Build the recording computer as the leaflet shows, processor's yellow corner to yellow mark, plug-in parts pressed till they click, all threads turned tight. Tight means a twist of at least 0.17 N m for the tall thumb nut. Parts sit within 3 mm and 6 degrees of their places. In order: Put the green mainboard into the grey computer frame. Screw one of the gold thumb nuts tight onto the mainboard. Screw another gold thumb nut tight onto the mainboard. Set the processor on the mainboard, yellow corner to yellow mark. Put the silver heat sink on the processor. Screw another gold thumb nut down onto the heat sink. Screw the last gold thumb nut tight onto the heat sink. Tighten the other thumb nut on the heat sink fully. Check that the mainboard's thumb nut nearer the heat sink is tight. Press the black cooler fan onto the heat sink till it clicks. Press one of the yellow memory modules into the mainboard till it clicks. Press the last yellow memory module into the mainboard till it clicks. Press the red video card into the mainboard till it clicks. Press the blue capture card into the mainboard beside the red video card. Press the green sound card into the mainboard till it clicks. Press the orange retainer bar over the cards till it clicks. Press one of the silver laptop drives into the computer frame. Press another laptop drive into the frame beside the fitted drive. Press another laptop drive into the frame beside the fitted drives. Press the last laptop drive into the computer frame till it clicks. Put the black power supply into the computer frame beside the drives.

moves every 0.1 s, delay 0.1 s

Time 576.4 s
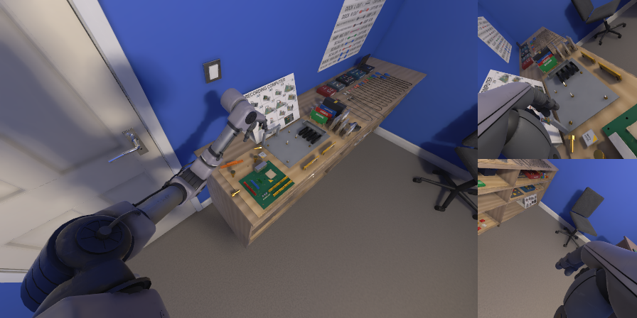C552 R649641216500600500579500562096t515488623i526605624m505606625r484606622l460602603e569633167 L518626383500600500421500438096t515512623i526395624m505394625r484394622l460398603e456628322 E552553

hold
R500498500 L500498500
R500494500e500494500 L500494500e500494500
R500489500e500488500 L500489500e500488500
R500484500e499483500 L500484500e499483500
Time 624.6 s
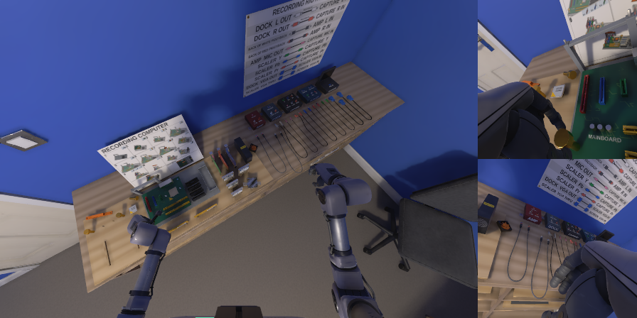C566 R588670306500600500499500600031t515523624i523570625m505570626r487570622l467570609e588649206 L393713264500600499589500454010t515472624i522436625m505456574r489460565l473463559e425644176 E500566

L500500501501556499500m500500497r500500497l500500497
L501500501500553499500t501487496m500500497r500500497
L500499501500550499500t502488497m500500497l500500498
L500499501501545499500m500500497r500500497l500500498
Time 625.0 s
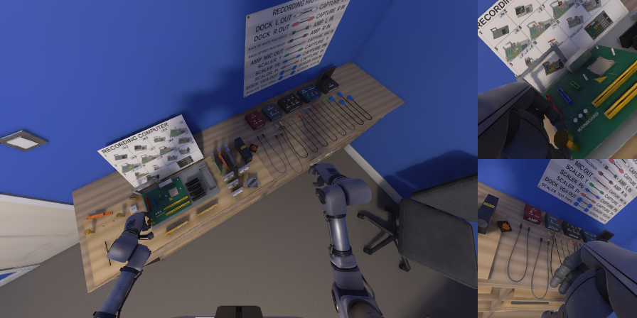C566 R588670306500600500499500600031t515523624i523570625m505570626r487570622l467570609e588649206 L393713265499600499538499408008t514470623i522437625m505456570r489460562l473463556e407631169 E500566

L500499500501541499500m500500497l500500498
L500500500500538499500t503488497m500500497r500499497l500499498
L500500500499538499500
L501500500499538500500m500500497r500499498l500499498
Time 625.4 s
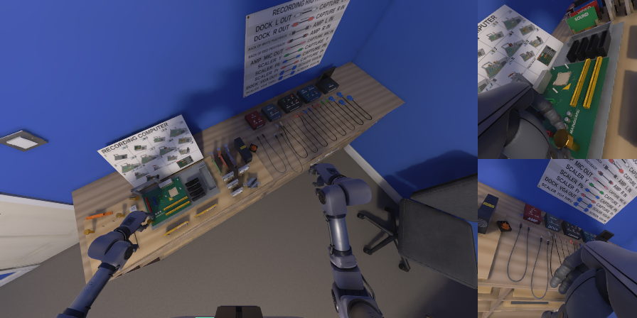C566 R588670306500600500499500600031t515523624i523570625m505570626r487570622l467570609e588649206 L393713265500600500473500404009t514470624i522437625m505456566r488459558l473462553e391621174 E500566

L501500500499539500500
L501500500499542499500
L501499500499549499500m500499499r500499499l500499499
L501499500499555499500
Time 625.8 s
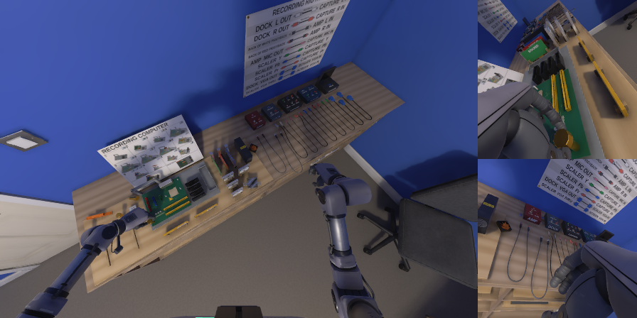C566 R588670306500600500499500600031t515523624i523570625m505570626r487570622l467570609e587649206 L393713266499600500430499428009t514470624i522437625m505456563r488459557l473461552e381616186 E500566

L502499500499556499500
L501499500499544499500t501494499i499508498
L500499500499524499500t500499500i500499500m500501500l500501500
Lt500500499
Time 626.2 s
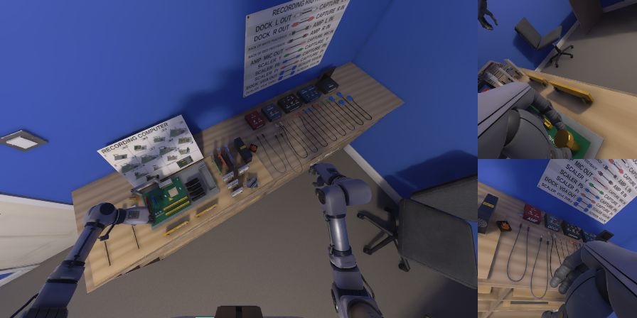C566 R588670306500600500499500600031t515523624i523570625m505570626r487570622l467570609e587649206 L394713266500600501400500497010t515471624i522437626m505455563r488458556l472460551e386626199 E500566

Lt500500499i500499500
Lt500501500
Lt500501500i500500499
Lt500503500i500497499
L500500499500488500500
L499501499500466500500t500501500m500500501r500501501l500500501
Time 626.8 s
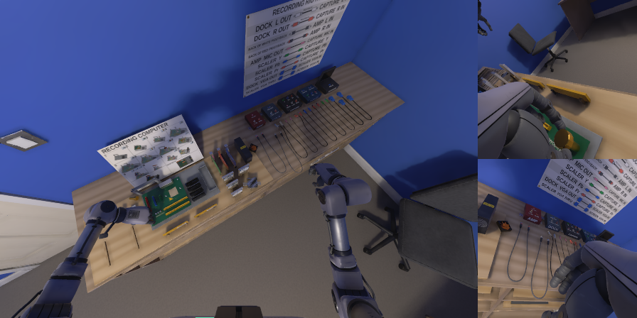C566 R588670306500600500499500600031t515523624i523570625m505570626r487570622l467570609e588649206 L393713266500600500400500500012t514473624i522435625m505456563r488458556l473461551e387627201 E500566

L498501498500450501500t500501501i500499501m500500506r500501505l500501504
L498500498500445501500m500500508r500501505l500501505
L499500499501448500500m500500508r500501506l500501505
L500500499501455500500t501500500m500500505r500501505l500500504
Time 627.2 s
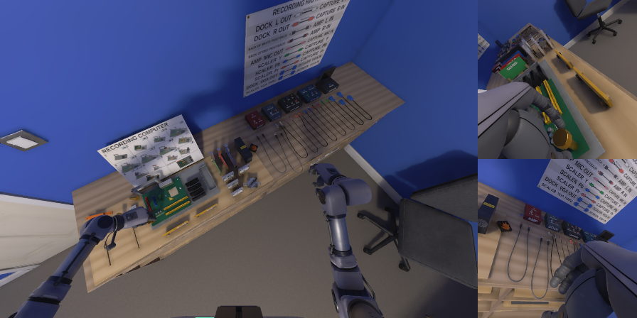C566 R588670306500600500499500600031t515523624i523570625m505570626r487570622l467570609e588649206 L393713265499600498418498442016t514475624i522432626m505457568r488459560l473462555e381617190 E500566

L501500499502460500500m500500503r500501504l500500503
L501499500502462500500
L501499499502463500500m500500501r500500501
L501499500501463501500
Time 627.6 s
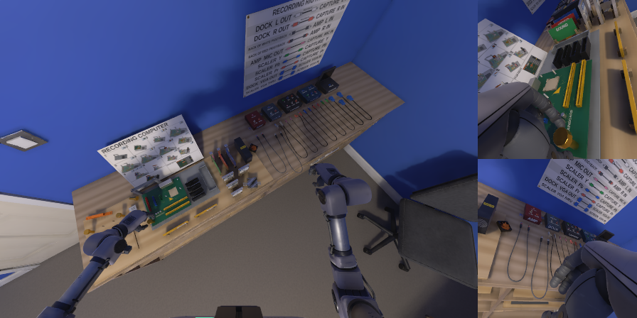C566 R588670306500600500499500600031t515523624i523570625m505570626r487570622l467570609e588649206 L392713265500600499466499406016t515475624i522432626m505457573r489460565l473462559e387618177 E500566

L502500499501460501500r500500501
L501501499501456501500
L501501499501453501500
L501500500501449501500
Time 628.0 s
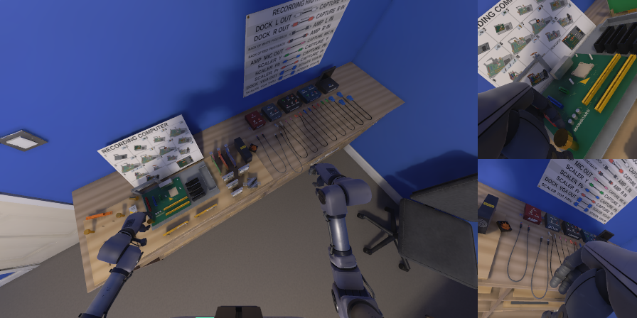C566 R588670306500600500499500600031t515523624i523570625m505570626r487570622l467570609e588649206 L393713265501600499514499401016t515475624i522432626m505457574r489460566l473462559e402627169 E500566

L501500500501445501500
L502500500500443501500
L502500500500444501500t500498500i500503500
L502499500500444501500t500495500i500506500
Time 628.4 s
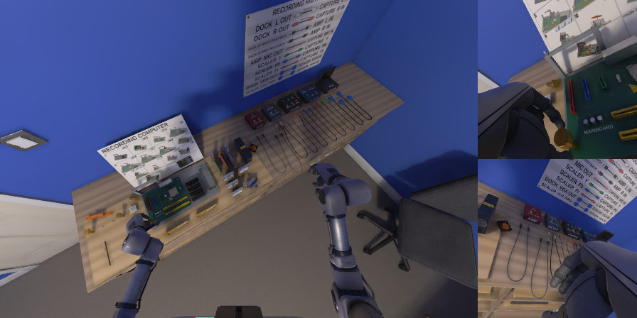C566 R588670306500600500499500600031t515523624i523570625m505570626r487570622l467570609e587649206 L393713264501600500578499437016t515475624i522432626m505457574r489460566l473462559e420640172 E500566

L502499500499449501500
L502499501499468501500t500496500
L501500500499494501500t500500499i500503499
L499501499499523501500t500495498i499509497r500500499
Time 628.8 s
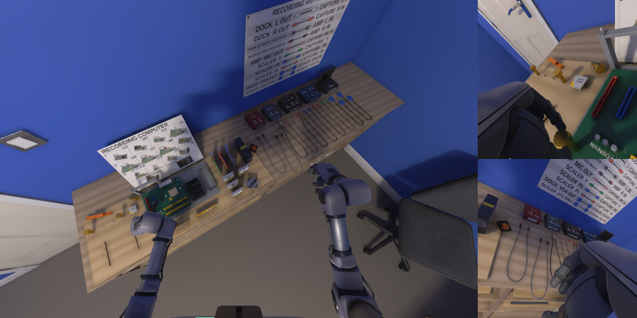C566 R588670307500600500499500600031t515523624i523570625m505570626r487570622l467570609e587649206 L394713264500600501600499509010t515471624i522435626m505457574r489460566l473462559e431649186 E500566

L499501499499544500500t501490497i499514495m500500497r500500497l500500498
L499500500499554500500t501486497i499516495
L499500500500556500500m500500497r500500497l500500497
L499500500501556499500m500500497r500500497
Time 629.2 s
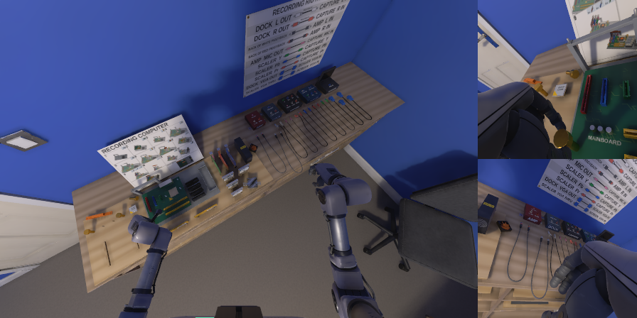C566 R588670306500600500499500600031t515523624i523570625m505570626r487570622l467570609e588649206 L393713264500600499591500459009t515470624i522437625m505457571r489460564l473462558e425643176 E500566

L499500500500557499500m500500497r500500497l500500498
L499500500500553499500m500500497r500500497l500500498
L500500500500549499500m500500497r500499497l500500498
L500500500501544499500
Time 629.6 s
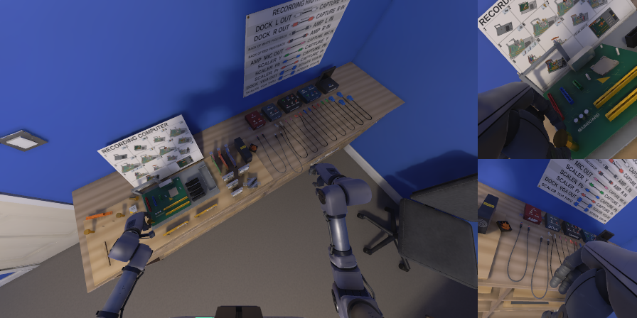C566 R588670306500600500499500600031t515523624i523570625m505570626r487570622l467570609e588649206 L393713265499600499534499406008t514470624i522437626m505457568r489460560l473462555e406630169 E500566

L499500500500541499500m500500497r500499498l500499498
L499500500500539499500
L500501500499538499500
L500500500499538499500t503487496m500499498r500499499l500499499
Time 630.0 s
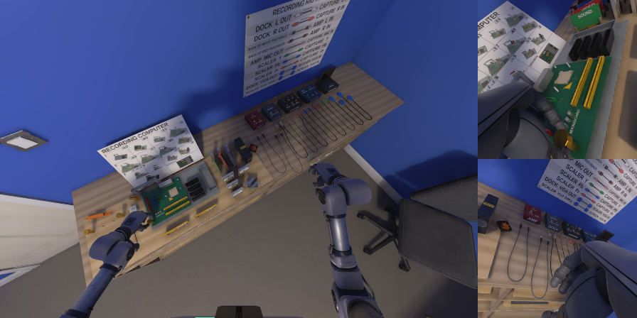C566 R588670306500600500499500600031t515523624i523570625m505570626r487570622l467570609e588649206 L393713265499600500475500403008t514470624i522437626m505456564r488459557l473462553e390620174 E500566

L500500500499539499500
L500500501500545499500
L501500501500552499500t503488497m500499500r500499499l500499499
L502500501500555499500
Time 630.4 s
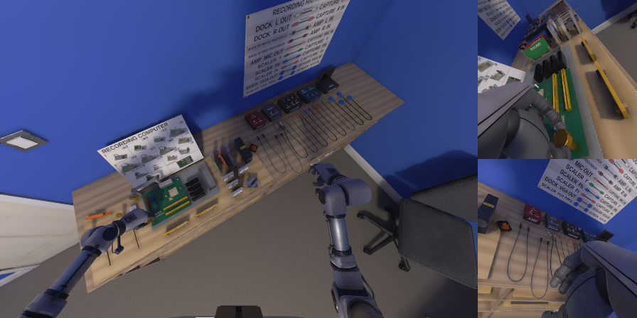C566 R588670306500600500499500600031t515523624i523570625m505570626r487570622l467570609e587649206 L393713265499600500426499433008t515470624i522437626m505455563r488458556l472461552e381616187 E500566

L502500501499555499500t502490497i499513496
L501500500499538499500t501495499i500505499
Lt500499500i500499500m500501500r500501501l500501501
L500500500499486500500t499500500
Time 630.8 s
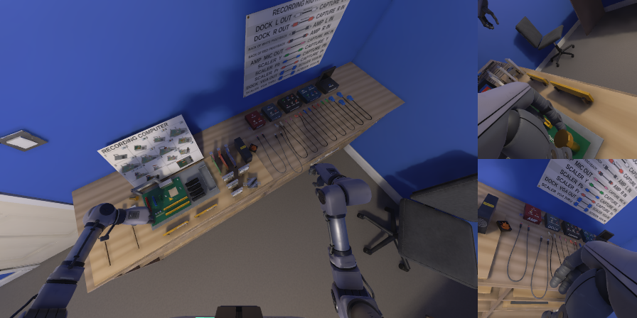C566 R588670306500600500499500600031t515523624i523570625m505570626r487570622l467570609e587649206 L394713266500600501400500496010t516471624i522437626m505455563r488457556l472460551e386626200 E500566

L499500500499460500500i500499500
L498500498500447500500t500500499i500499500
L499500498500445501500t500502500i500498500
L499500499500448500500t500504500i500496500
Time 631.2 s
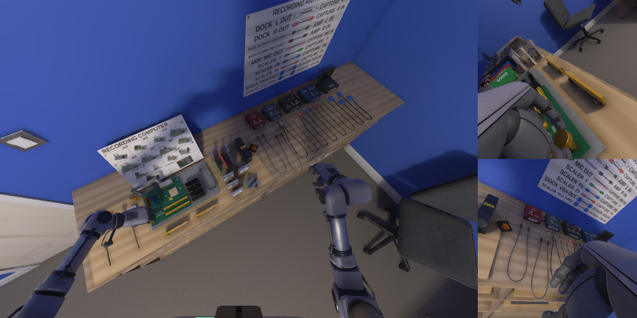C566 R588670306500600500499500600031t515523624i523570625m505570626r487570622l467570609e588649206 L393713266499600499411499455012t514472624i522434626m505456563r488458557l472461552e382619192 E500566

L500500500502456500500t500503500
L500500500502460500500t500501500
L502499499502462500500m500501505r500501504l500501503
L502499499501462501500t501500500i500500499m500502507r500501505l500501505
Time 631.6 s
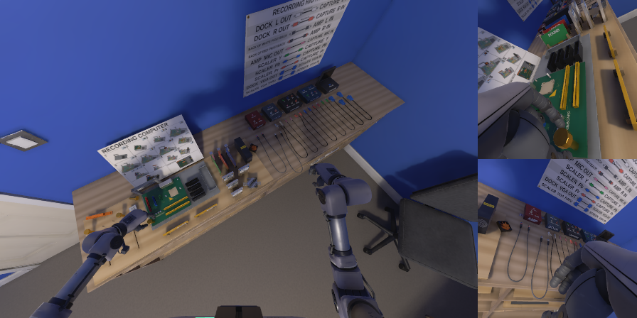C566 R588670306500600500499500600031t515523624i523570625m505570626r487570622l467570609e588649206 L392713265500600498458498409017t514475624i522431626m505456563r488458557l472461552e385617179 E500566

L501499499501461501500i500501499m500501507r500502506
L501500500501459501500t500501500m500500506r500501505l500501504
L501501499501456501500m500499504r500500504l500501503
L502501499501451501500m500499503
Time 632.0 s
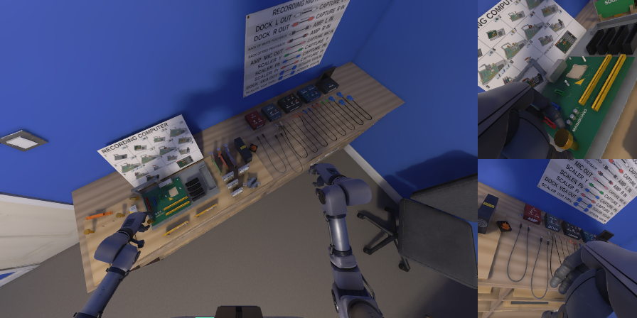C566 R588670306500600500499500600031t515523624i523570625m505570626r487570622l467570609e588649206 L393713265501600499505499400015t515475624i522431625m505457570r489460563l473462557e399626170 E500566

L501500500501447502500l500500501
L501499500501444502500r500500501
L502499500500444501500
L502500500500445501500t500497500i500502500
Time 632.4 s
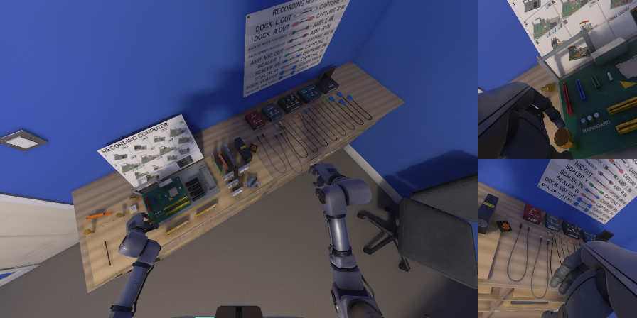C566 R588670306500600500499500600031t515523624i523570625m505570626r487570622l467570609e587649206 L393713264501600500577499436017t515476624i522431625m505456574r489460566l473463559e418638171 E500566

L502500501500444501500t500496500i499504500
L502500501499456501500
L501499501499477501500t500496500i499504500
L500500499499506501500i500499500
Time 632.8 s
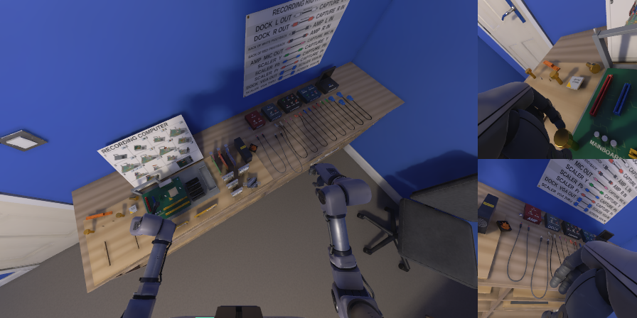C566 R588670306500600500499500600031t515523624i523570625m505570626r487570622l467570609e587649206 L394713264500600501600499505012t515472624i522434626m505456574r489460566l473463559e431648185 E500566

L499500499499532500500t500497500i500499500
L498500499499549500500t501499500i500504499
L498500500500556500500t501493498i499511497m500500498r500500498l500500499
L498499501501557500500t501488496i499515495m500500497r500500497l500500497
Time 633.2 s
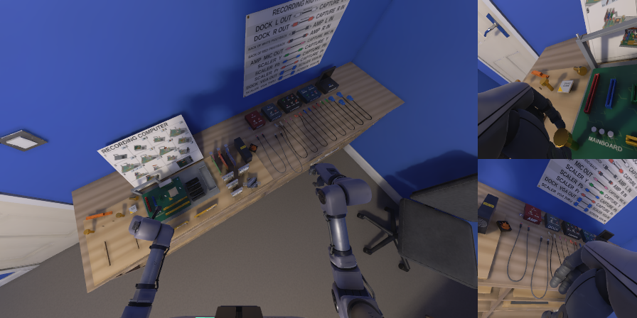C566 R588670306500600500499500600031t515523624i523570625m505570626r487570622l467570609e588649206 L393713264500600499596500471010t515470624i522434626m505456574r489460566l473463559e427645178 E500566

L499499501501556499500t501487496i499514496m500500497
L500499501500555499500t501487496m500500497r500500497l500500497
L500499501500552499500m500500497r500500497l500500498
L500499502501548499500m500500497l500500498
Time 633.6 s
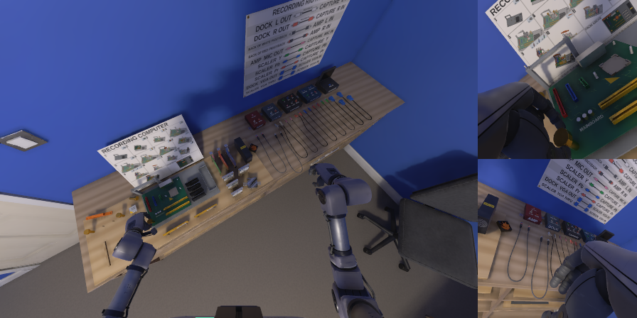C566 R588670306500600500499500600031t515523624i523570625m505570626r487570622l467570609e588649206 L393713264499600499545499411008t515469624i522436625m505456570r489460563l473463556e409632168 E500566

L500499501501543499500m500500497r500500497l500499498
L500499501500540499500
L500499501499538499500m500500497r500499497l500499498
L501499501499537499500
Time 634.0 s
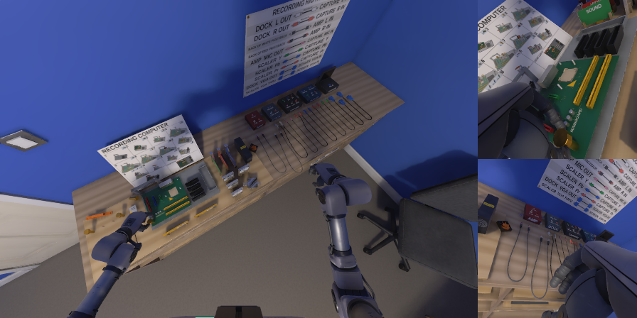C566 R588670306500600500499500600031t515523624i523570625m505570626r487570622l467570609e588649206 L393713265499600500483500401008t514469624i522436625m505456567r489460559l473462554e393622173 E500566

L501499501499538499500m500500497r500499498l500499498
L501499501499541499500
L502499501499548499500
L502499501500554498500m500499499r500499499l500499499
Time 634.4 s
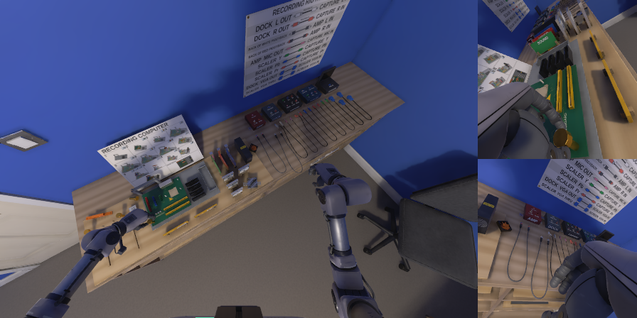C566 R588670306500600500499500600031t515523624i523570625m505570626r487570622l467570609e587649206 L393713265499600499434499425008t514469624i522436625m505456563r488458557l472461551e382616185 E500566

L502499501500556498500
L502499500499550499500t502492498i499509498
L502499500499531500500t501498500i500502500m500501500r500501500l500501501
L501499500t499500500i500499500m500501501r500501501
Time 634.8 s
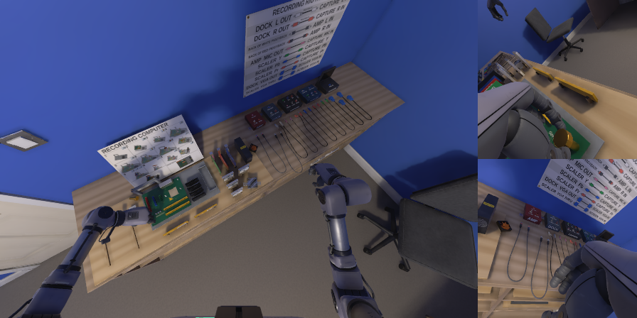C566 R588670306500600500499500600031t515523624i523570625m505570626r487570622l467570609e587649206 L393713266500600501402500482009t514470624i522436625m505455563r488458556l472460551e386625198 E500566

L500499500499502500500t499500500
Li500499499
Lt500500499i500498500
Lt500502499i500497500
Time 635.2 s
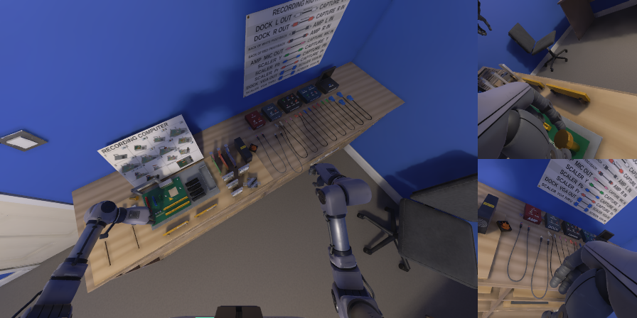C566 R588670306500600500499500600031t515523624i523570625m505570626r487570622l467570609e587649206 L394713266500600500400500500011t514472624i522435625m505456563r488459557l472461552e387627201 E500566

hold
L500500500500493500500
L499501500500473500500t501502500m500501504r500501503l500501503
L498501499500454500500t501501501m500500506r500501505l500501505
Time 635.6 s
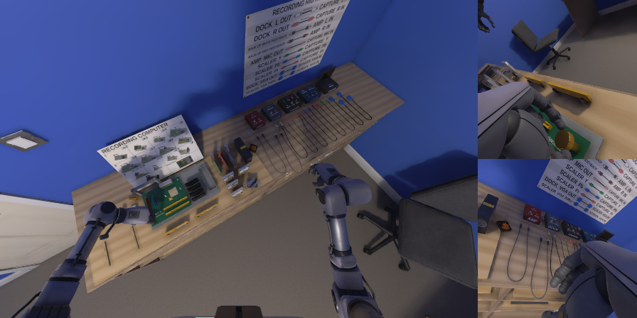C566 R588670306500600500499500600031t515523624i523570625m505570626r487570622l467570609e588649206 L394713266500600500400500497014t514474623i522432625m505456563r488458557l472461552e387627200 E500566

L498500498500445500500t501501501m500500506r500501506
L499500498500445500500i500499500m500500506r500500506l500501504
L500500499501452500500m500500505r500500504l500500503
L501500499502459500500
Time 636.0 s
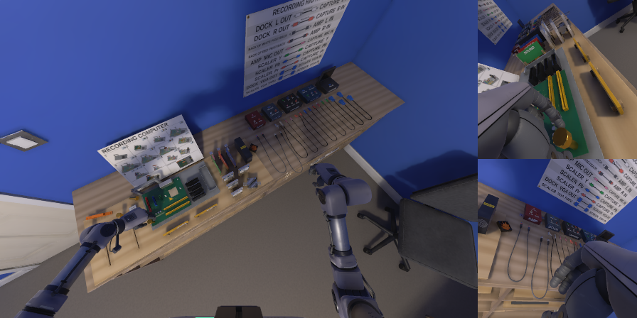C566 R588670306500600500499500600031t515523624i523570625m505570626r487570622l467570609e588649206 L393714265499600498427498432016t515475624i522432625m505457571r489460563l473462557e381616187 E500566

L501499500502461500500
L501499499501462501500r500500501l500500501
L501500499501463501500
L501500499501461501500
